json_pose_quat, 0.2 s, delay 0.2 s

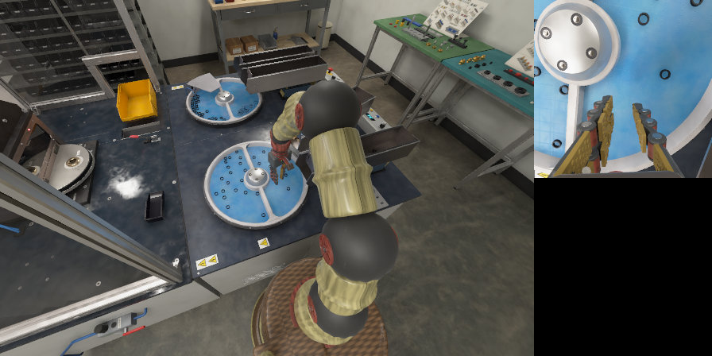R 581 -81 84, -2 0 -100, 21 -98 0, 28. Base. Camera 47 166 902, 55 -19 -81, -33 -94 0
{"arm": {"position": [0.581, -0.081, 0.084], "rotation": [0.000, -0.994, -0.105, 0.008], "gripper": 0.028}, "base": [0.000, 0.000, 0.000]}

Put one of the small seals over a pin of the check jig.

{"arm": {"position": [0.681, -0.088, 0.085], "rotation": [0.000, -0.994, -0.105, 0.004]}}
